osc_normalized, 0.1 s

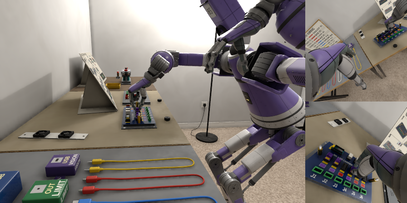R 609 50 48, 0 0 -100, 100 -3 0, 1, tips 15 34 124, 16 56 126, 7 45 63, -10 43 56. L 348 367 259, 0 0 -100, -100 0 0, 96, tips 15 12 123, 21 -106 124, 4 -106 125, -13 -107 122. Base. Camera 634 942 317, -10 -96 -26, -99 10 1

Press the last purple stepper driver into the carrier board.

[0.000, -0.001, -0.018, 0.000, 0.000, 0.000, 0.99, 0.000, 0.008, -0.001, 0.007, -0.010, -0.002, 0.000, 0.000, 0.000, 0.000, 0.000, 0.000, 0.000, 0.000, 0.000, 0.000, 0.000, 0.000, -1.00, 0.000, 0.000, 0.000, 0.000, 0.000, 0.000, 0.000, 0.000, 0.000, 0.000, 0.000, 0.000, 0.000, 0.000, 0.000]
